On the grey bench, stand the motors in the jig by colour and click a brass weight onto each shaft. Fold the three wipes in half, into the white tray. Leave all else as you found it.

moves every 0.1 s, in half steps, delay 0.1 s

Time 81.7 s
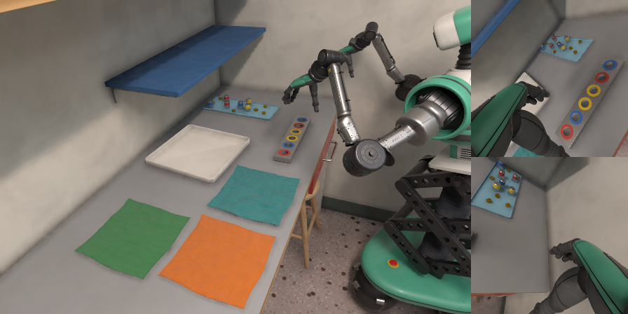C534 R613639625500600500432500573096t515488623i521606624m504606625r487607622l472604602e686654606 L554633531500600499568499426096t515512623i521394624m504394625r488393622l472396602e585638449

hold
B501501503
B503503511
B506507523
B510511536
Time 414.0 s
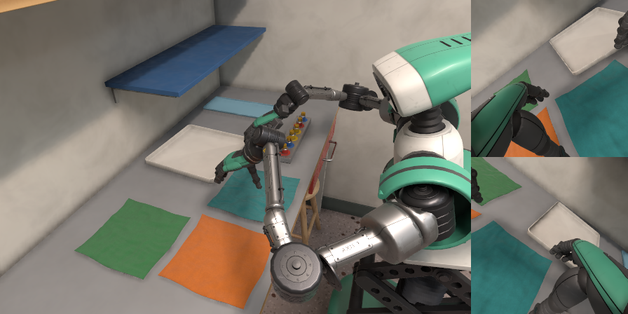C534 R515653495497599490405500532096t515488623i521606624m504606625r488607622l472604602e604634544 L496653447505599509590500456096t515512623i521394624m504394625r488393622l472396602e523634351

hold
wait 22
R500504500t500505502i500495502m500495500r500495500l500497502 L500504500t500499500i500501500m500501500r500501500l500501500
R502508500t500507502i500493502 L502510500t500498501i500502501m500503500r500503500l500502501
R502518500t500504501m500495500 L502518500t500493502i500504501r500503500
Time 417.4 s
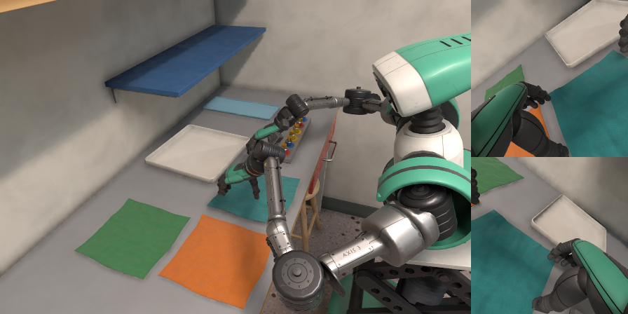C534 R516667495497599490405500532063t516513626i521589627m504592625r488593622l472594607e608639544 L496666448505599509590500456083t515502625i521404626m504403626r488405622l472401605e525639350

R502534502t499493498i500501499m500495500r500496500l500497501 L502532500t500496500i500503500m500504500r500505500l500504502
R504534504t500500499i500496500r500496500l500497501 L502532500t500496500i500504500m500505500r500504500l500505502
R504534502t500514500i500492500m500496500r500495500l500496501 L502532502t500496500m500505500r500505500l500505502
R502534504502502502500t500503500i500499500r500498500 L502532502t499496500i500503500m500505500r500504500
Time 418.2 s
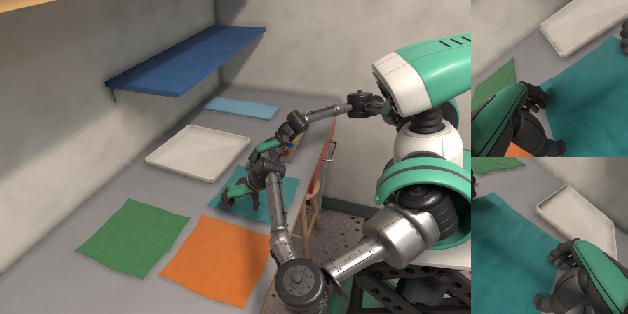C534 R517681496496599491405499532060t515510624i521585625m504585625r488586622l472587610e612642544 L497680449505599509590500456063t515493625i521413626m504415626r488414622l472413609e527643348

R502518500 L502524500t501481498i500509499m500505499
R500512500 L500516500t500499500i500501500m499500500
R500508500 L500510500m500499500
Li500497500
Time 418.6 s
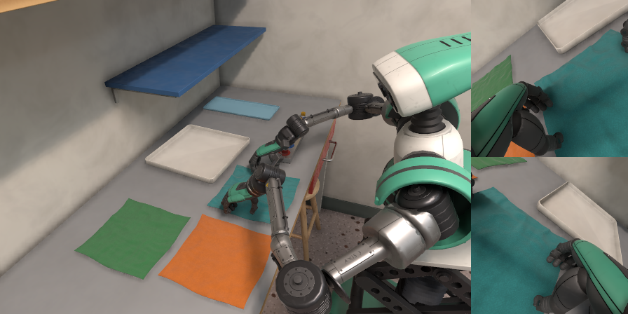C534 R517683496496599491405499532060t515509624i521585625m504584625r488586622l472587609e612643544 L497683449505599509590500456055t515487625i521417626m504416625r488415622l472413609e527645348

hold
L500500500
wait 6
L502502502
R500504500 L502504502
R500506500 L500506500
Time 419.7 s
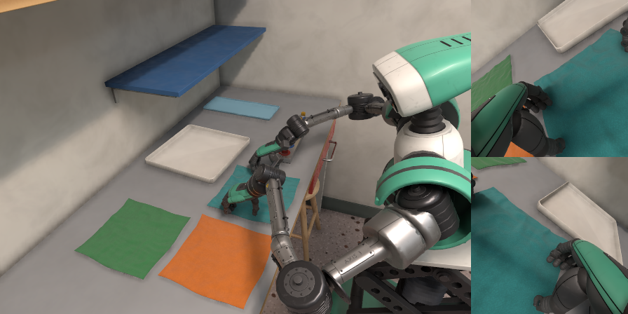C534 R517683496496599491405499532060t515509624i521585625m504584625r488586622l472587609e612644544 L497684449505599509590500456059t515490625i521416625m504416625r488415622l472413609e527645348

Rm500501501 L498504498
R502506500
L500502500
hold
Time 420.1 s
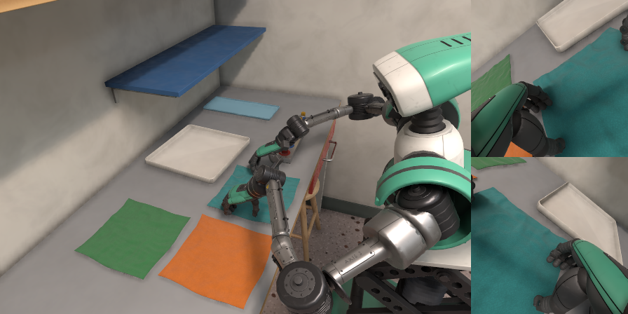C534 R517684496495599491405498532060t515509624i521585625m504584625r488586622l472587609e612644544 L497685449505599509590500456059t515490625i521416625m504416625r488415622l472413609e528645348

hold
hold
hold
R502504500m500502501 L500502500
hold
L500502500
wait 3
Rt500502500i500498500m500498501r500497500l500498500 Lt500498500i500502500m500502500r500502500l500502500
Rt500510500i500495500m500498500r500494500l500494500 Lt501488499i500506500m500503500r500507500l500506500
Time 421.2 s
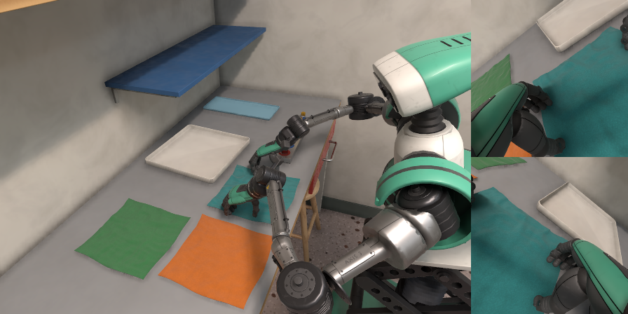C534 R517683496495599491405498532060t515509624i521584625m504585625r488585622l472587609e613644544 L497685449504599509590500456059t515490625i521416625m504415625r488415622l472414609e528645348

Rt500502500i500498500r500498500l500498500 Lt502476496i500512499m500506499l500506500
Rt501513499i500493500m500495500r500495500l500495500 Lt502470493i500516498m500510498r500506500l500505500
Rt500499500i500499500m500497500r500499500l500501500 Lt499507500i500498500m500504500r500499500l500499500
Rt500502500i500498500m500499500r500496500l500496500 Lt499518503i500492501
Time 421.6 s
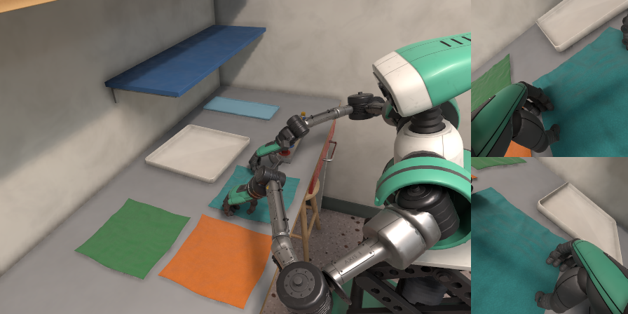C534 R517684496495599491405498532047t516519624i521578626m504584625r488580622l472581609e613644544 L497685449505599509590500456025t516466621i521429624m504422624r488422622l472420609e528645348

Rt499494500i500502500m500496500r500501500l500502500 Lm500497502
hold
Rm499494501
Rt500499500 Lm499497501
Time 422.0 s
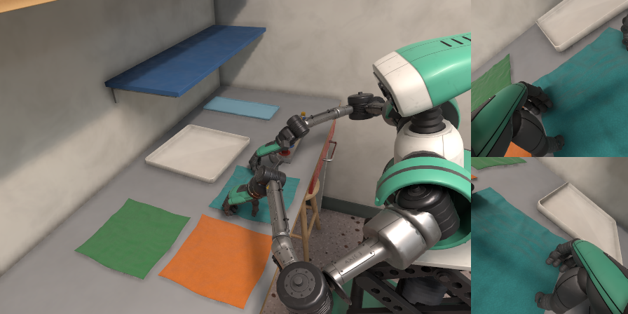C534 R517683496495599491405498532053t515513624i521580625m504583626r488580622l472583609e613644544 L497685449504599509590500456051t515487624i521420625m504422625r488419622l472418609e528645348

Rt500501500m499498500r500498500l500497500 Lt500498500i500502500m500499501r500502500l500502500
Rt501512499i500494499m500497499r500496500l500495500
Rt500502500i500498500m500499499r500499500l500498500 Ll500501500
Rt501514498i500493499m500494499r500496500l500497500
Rt500497500i500500501m500498500r500499500l501500500 Lt500498500i500502500m500501500r500502500l500502500
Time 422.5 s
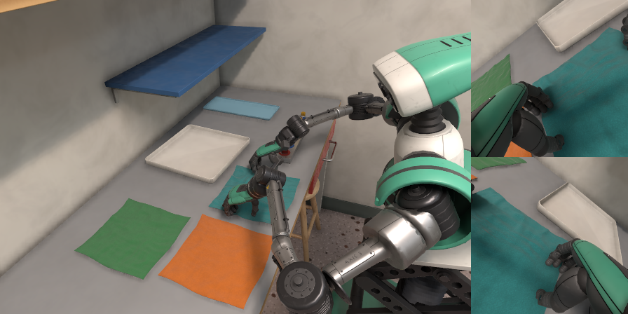C534 R517684496495599491405498532046t515519624i521577625m504584625r488578622l472580609e613644544 L497685449504599509590500456048t515485624i521422625m504423625r488421622l472419609e528645348

Rt500498500m500500501l500499500 Lt500492499i500504500m500502500r500507500l500507500
Rt500507499i500495499m500496500r500497500l500497500 Lt499498500i500502500r500502500l500502500
Rt500499501i500498500m500498501r500498500l500498500 Lt500493499i500504499m500503499r500505500l500504500
Rm500495501 Lt501478495i500512498m500508498r500504500l500504500
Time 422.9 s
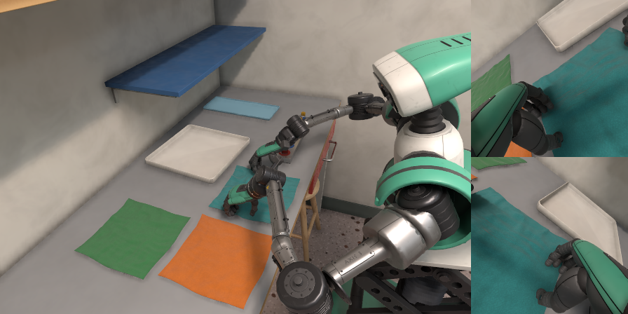C534 R517684496495599491405498532039t516524623i521573625m504584625r488575622l472577609e613644544 L497685449504599509590500456042t515481624i521424625m504423625r488425622l472423609e528645348

Rm500495500 Lt500496500i500502500m500502500r500502500l500502500
Rt499500500i500499500m500493500r500498500l500498500 Lt501488497i500507499m500505499r500504500l500504500
Rt500505499i500497499m500498499 Lt499508502i500497501m500499501r499500500l501500500
Rt501522494i500488497m500494499l500498500 Lt499509502i500497501m500500501r500499500l500499500
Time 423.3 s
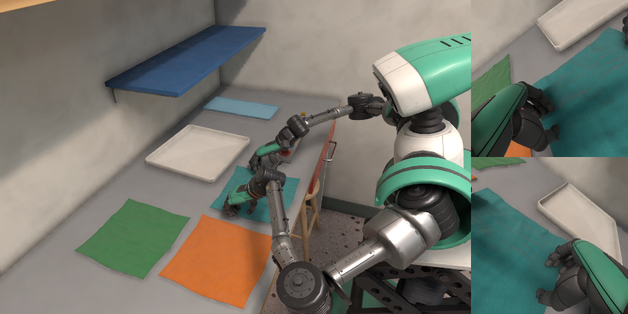C534 R517683496495599491405498532042t515520624i521573626m504582625r488574622l472576609e613644544 L497685449505599509590500456023t516468622i521432624m504427624r488429622l472427609e528645348

Rt501510498i500494499m500497499r500499500l500498500 Lt499511502
R502504498t502524492i500487497m500490499r500499500 Lt500506501r500498500
Rt499487503i500507502m500496501r499500500l500501500 Lm499500501
Rt499487504i500506502m500499501r500499500l500499500 Lt500499500i500502500m499502501r500502500l500501500
